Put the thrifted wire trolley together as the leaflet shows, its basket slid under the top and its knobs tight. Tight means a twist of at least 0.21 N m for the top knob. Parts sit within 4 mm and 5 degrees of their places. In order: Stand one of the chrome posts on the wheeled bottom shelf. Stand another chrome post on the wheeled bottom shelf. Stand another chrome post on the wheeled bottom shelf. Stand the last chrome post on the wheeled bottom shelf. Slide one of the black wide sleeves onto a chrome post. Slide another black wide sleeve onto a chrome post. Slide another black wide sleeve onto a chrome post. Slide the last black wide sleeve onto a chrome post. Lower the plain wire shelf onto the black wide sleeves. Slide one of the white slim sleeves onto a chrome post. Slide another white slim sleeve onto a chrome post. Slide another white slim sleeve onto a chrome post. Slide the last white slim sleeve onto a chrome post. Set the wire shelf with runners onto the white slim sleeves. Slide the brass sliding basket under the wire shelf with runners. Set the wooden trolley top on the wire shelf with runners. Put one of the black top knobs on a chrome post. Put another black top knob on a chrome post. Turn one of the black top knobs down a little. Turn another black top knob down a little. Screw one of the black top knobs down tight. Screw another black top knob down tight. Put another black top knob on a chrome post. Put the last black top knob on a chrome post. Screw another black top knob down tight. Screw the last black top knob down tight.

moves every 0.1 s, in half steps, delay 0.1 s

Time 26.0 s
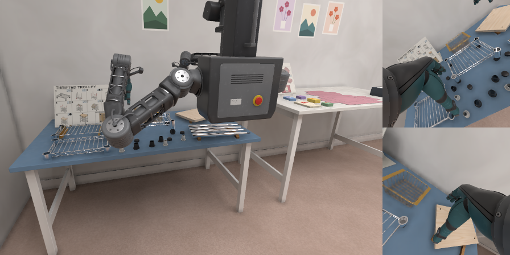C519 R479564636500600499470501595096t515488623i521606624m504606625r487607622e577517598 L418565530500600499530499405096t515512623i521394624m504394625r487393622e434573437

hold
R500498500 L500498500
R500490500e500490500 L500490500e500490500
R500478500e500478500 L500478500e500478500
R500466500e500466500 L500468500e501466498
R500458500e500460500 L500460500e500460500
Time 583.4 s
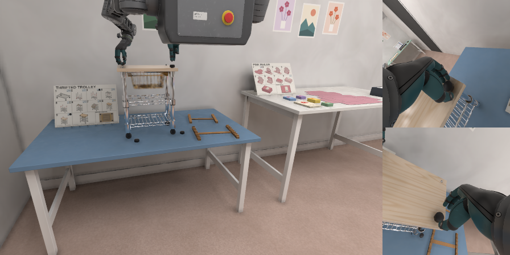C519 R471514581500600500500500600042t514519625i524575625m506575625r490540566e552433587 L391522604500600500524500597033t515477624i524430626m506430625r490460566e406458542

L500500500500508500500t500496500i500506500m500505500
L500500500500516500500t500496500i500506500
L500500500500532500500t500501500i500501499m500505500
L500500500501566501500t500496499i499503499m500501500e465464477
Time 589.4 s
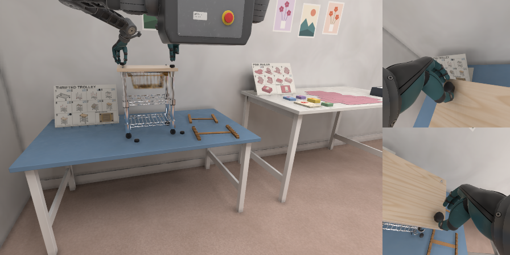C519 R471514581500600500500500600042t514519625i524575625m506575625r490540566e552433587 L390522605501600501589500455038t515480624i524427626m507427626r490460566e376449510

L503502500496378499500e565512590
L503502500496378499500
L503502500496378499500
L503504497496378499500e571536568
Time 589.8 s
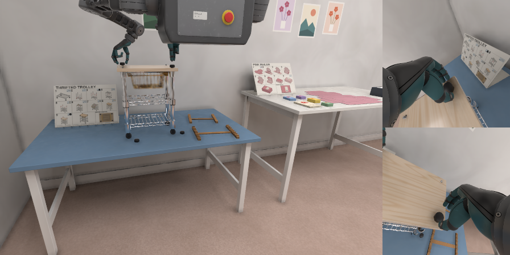C519 R471514581500600500500500600042t514519625i524575625m506575625r490540566e552433587 L390522605500600501593500536038t515480624i524427626m507427626r490460566e388451527

Re499500499 L503504497497380497500e575520563
Re499498499 L503502500499388499500e574512555
L501498501499416499500
L500500500500448500500
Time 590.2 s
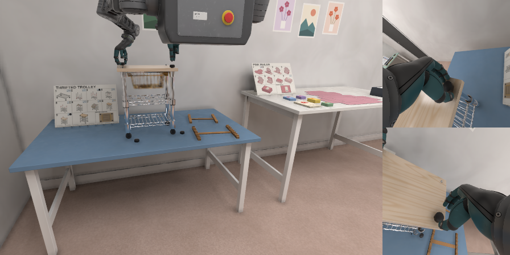C519 R471514581500600500500500600042t514519625i524575625m506575625r490540566e552433587 L391522605500600500539500592038t515480624i524427626m507427626r490460566e402456539

L499502499500476500500
hold
hold
L500500500
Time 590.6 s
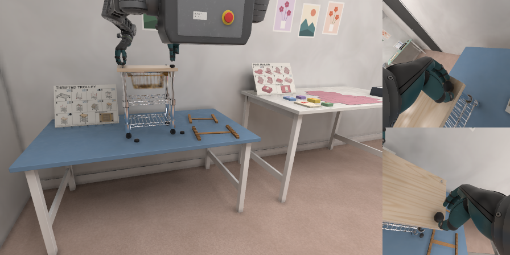C519 R471514581500600500500500600042t514519625i524575625m506575625r490540566e552433587 L391522604500600500524500597038t515480624i524427626m507427626r490460566e406459542

Li500502500m500502500
L500500500500502500500t500495501i500506500m500506500
L500500500500504500500t500495501i500506500
L500500500500504500500t500495500i500506500m500506500
L500500500500504500500t500494500i500506500m500506500
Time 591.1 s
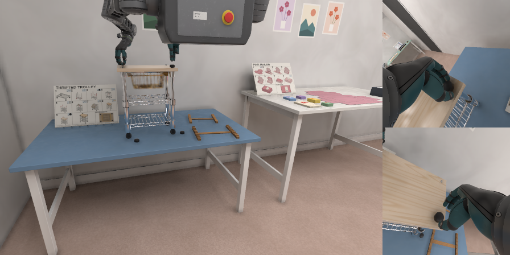C519 R471514581500600500500500600042t514519625i524575625m506575625r490540566e552433587 L391522604500600500525500597030t515476625i524432626m507432626r490460566e406459542

L500500500500512500500t500496500i500506500m500506500
L500498500500524500500t500498499i500502499m500502499
L499500501501554501500t500490497i499504498m499504497r500500499e470472479
L499500501501588501500t501483495i499506498m499506497r500500497
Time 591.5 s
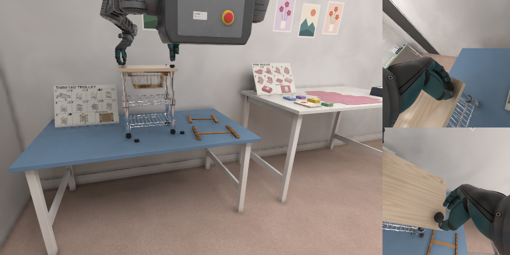C519 R471514581500600500500500600042t514519625i524575625m506575625r490540566e552433587 L391522604500600500533500594025t515476625i524436626m507436626r490460566e404458541

L499498499501612501500t501480494i499509497m499508496
L499496499501618501500m500508497r500500497e437452444
L500496500501620501500t500482495r500500497
L500496503501620501500e439462430
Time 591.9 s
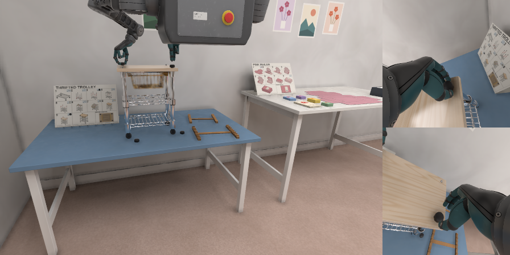C519 R471514581500600500500500600042t514519625i524575625m506575625r490540566e552433587 L390523604500600500586500552023t516473624i524436625m506436625r490460563e394449533

L499496501501620501500r500500497
L499496501501620501500e438480413
L497494500503620500500r500499497
L499494501503620500500e448496408
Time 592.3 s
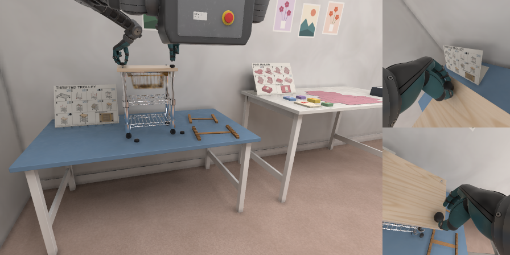C519 R471514581500600500500500600042t514519625i524575625m506575625r490540566e552433587 L391523604500600499596500471023t516473624i524436625m506436625r490460560e382444518

L497494500503612500500
L499494501503602500500r500499498
L497494503501592499500e478508449
L497494503501582499500
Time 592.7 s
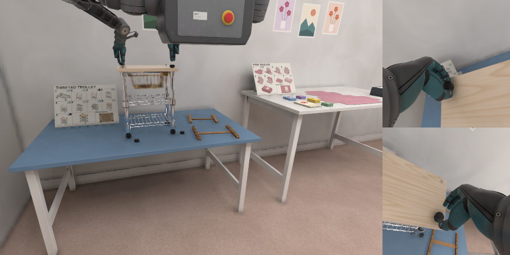C519 R471514581500600500500500600042t514519625i524575625m506575625r490540566e552433587 L391523604500600499548500412023t515473624i524436625m506435625r490459557e373445501

L496494504501572499500
L496494504501568499500
L497494503503566500500
L497494503503568500500e494544498
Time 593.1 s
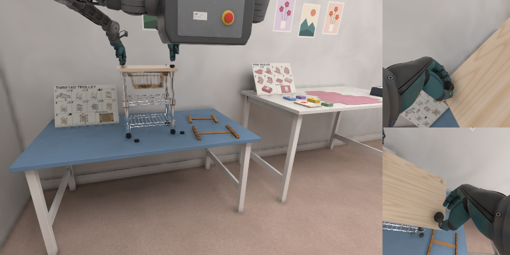C519 R471514581500600500500500600042t514519625i524575625m506575625r490540566e552433587 L391523604500600499497499400023t515473624i524436625m506435625r490458556e371447496

L496494502501568501500e496560504
Re500500500 L496494502501570501500e501564514
L499494501503580500500e510566531
L499494501503592500500e522570554
